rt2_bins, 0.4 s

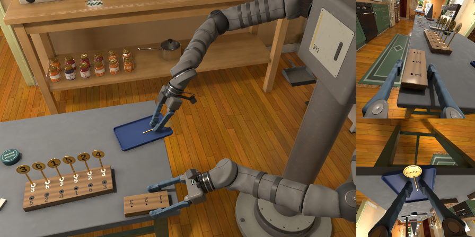R 686 -70 842, 48 12 -87, -24 97 0, 18. L 735 260 842, 94 -2 -34, -2 -100 0, 74. Camera 740 779 1693, -12 -71 -69, -98 18 -2

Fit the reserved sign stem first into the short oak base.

0 128 128 128 128 128 128 255 128 128 128 128 128 128 154
